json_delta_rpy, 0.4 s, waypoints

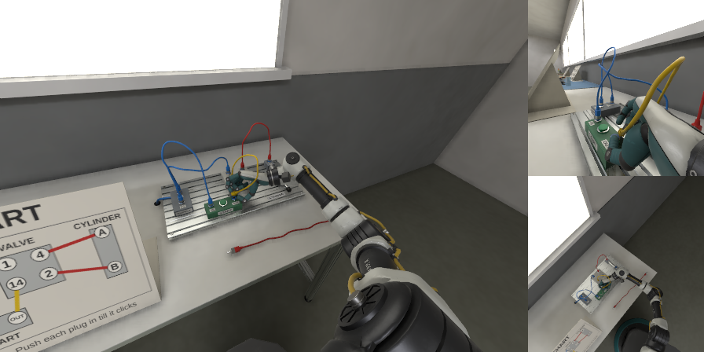R 521 -320 59, 6 76 -65, 83 33 46, 11, tips 17 28 106, 18 65 107, 6 44 74, -10 40 65, -21 40 59. Base. Head -41 36. Camera 112 -63 565, 55 -53 -65, -65 -76 7

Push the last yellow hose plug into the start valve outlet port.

{"arm": {"position": {"x": 0.7, "y": -4.6, "z": 0.0}, "rotation": {"roll": 0.0, "pitch": 0.1, "yaw": 0.0}, "grip": 0.08, "thumb": {"thumb_x": 0.3, "thumb_y": 4.2, "thumb_z": -1.6}, "index": {"index_x": 0.7, "index_y": -4.9, "index_z": -1.6}, "middle": {"middle_x": 0.0, "middle_y": 0.0, "middle_z": -0.9}, "ring": {"ring_x": -0.1, "ring_y": 0.1, "ring_z": 0.5}, "little": {"little_x": 0.3, "little_y": 0.0, "little_z": 0.4}}, "base": {"forward": 0.1, "left": -0.1, "turn_left": 0.0}}
